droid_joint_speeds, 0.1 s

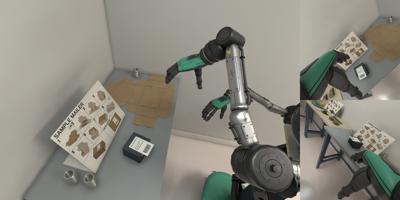R joints -12 11 6 122 54 -78 -39, 367 -139 133, 5 30 -95, 67 69 26, 96, tips 15 -12 123, 21 106 124, 4 106 125, -13 107 122, -28 104 102. L joints 91 26 -58 90 57 -102 51, 537 75 485, 0 0 -100, -100 0 0, 96, tips 15 12 123, 21 -106 124, 4 -106 125, -13 -107 122, -28 -104 102. Torso joints 411. Base. Camera 445 596 878, 30 -66 -69, -90 -43 2

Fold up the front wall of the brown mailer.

[0.01, 0.00, 0.00, -0.01, 0.00, 0.00, -0.01, 0.00, 0.000, 0.000, 0.000, 0.000, 0.000, 0.000, 0.000, 0.000, 0.000, 0.000, 0.000, 0.000, 0.000, 0.000, 0.000, -0.26, -0.13, 0.13, -0.09, -0.06, 0.11, -0.43, 0.00, 0.000, 0.000, 0.000, 0.000, 0.000, 0.000, 0.000, 0.000, 0.000, 0.000, 0.000, 0.000, 0.000, 0.000, 0.000, 0.002, 0.000, 0.000, 0.00]
